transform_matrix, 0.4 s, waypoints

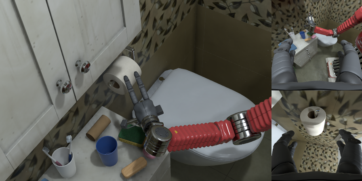R 550 -509 395, 11 -98 -17, 14 -15 98, 123, tips 18 -70 147, 18 69 147, -18 70 147, -18 -70 147. L 471 88 606, 0 -90 -43, -100 2 -5, 126, tips 18 74 147, 18 -74 147, -18 -74 147, -18 74 147. Camera 638 432 1614, -6 -61 -79, -98 18 -7
right matrix: 0.984 0.143 0.106 0.550 0.127 -0.150 -0.980 -0.509 -0.124 0.978 -0.166 0.395; gripper: 0.123; thumb: 0.018 -0.070 0.147; index: 0.018 0.069 0.147; middle: -0.018 0.070 0.147; ring: -0.018 -0.070 0.147
left matrix: -0.052 -0.999 0.000 0.471 -0.433 0.022 -0.901 0.088 0.900 -0.047 -0.433 0.606; gripper: 0.126; thumb: 0.018 0.074 0.147; index: 0.018 -0.074 0.147; middle: -0.018 -0.074 0.147; ring: -0.018 0.074 0.147

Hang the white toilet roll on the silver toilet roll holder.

done
